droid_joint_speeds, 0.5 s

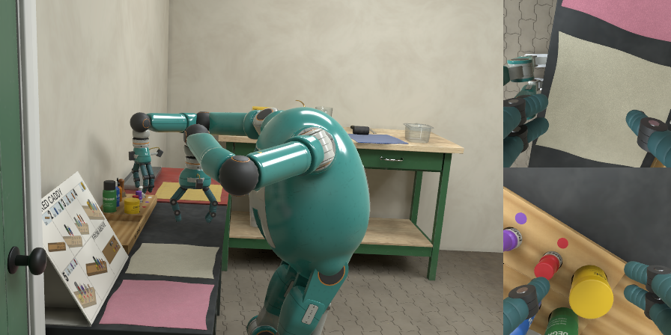R joints 68 68 -48 94 86 -96 -74, 488 -319 926, -4 1 -100, -40 92 2, 66, tips 0 -42 145, 12 41 147, -12 41 146. L joints 78 61 -55 128 -90 98 83, 355 157 960, 1 0 -100, 100 -1 1, 69, tips 0 44 145, 12 -42 146, -12 -42 146. Torso joints 468. Base. Camera 548 1706 1461, -22 -95 -22, -98 21 5

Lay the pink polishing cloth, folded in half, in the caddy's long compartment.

[-0.01, -0.07, 0.03, 0.50, 0.00, 0.00, 1.94, 0.45, 0.000, 0.000, 0.000, 0.000, 0.000, 0.000, 0.000, 0.000, 0.000, 0.01, 0.00, 0.01, 0.01, 0.01, 0.00, 0.01, 0.45, 0.000, 0.000, 0.000, 0.000, 0.000, 0.000, 0.000, 0.000, 0.000, -0.002, 0.000, 0.000, 0.000]
